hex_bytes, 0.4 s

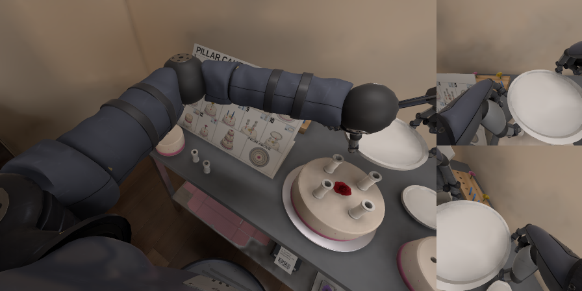R 492 374 302, 1 100 0, 10 -1 100, 44, tips 15 6 124, 15 86 126, 6 44 74, -10 40 66, -22 39 60. L 321 375 317, 40 91 -3, -9 0 -100, 44, tips 12 -6 124, 13 -86 125, 6 -44 71, -10 -41 63, -21 -40 57. Base. Head 25 53. Camera 587, 0 80 60, 100 0 0

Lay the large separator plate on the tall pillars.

A5C4F482780080080095F7EE80D8057F17F88018008008008008008008008008005CAB0E7318087FE7F8926800800800800800800800800800800800800800800800800800800800800
